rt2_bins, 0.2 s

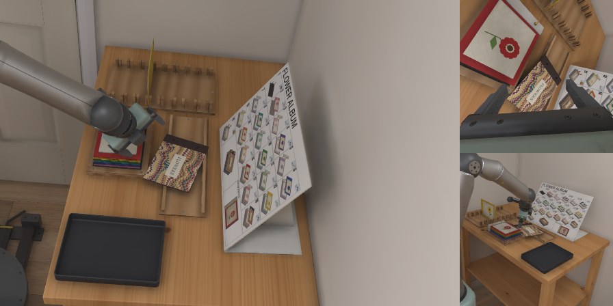R 557 118 115, 34 51 -79, 65 48 59, 105. Camera 633 -842 1093, 10 69 -72, 99 -1 13

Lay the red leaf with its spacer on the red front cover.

0 116 147 127 106 155 92 13
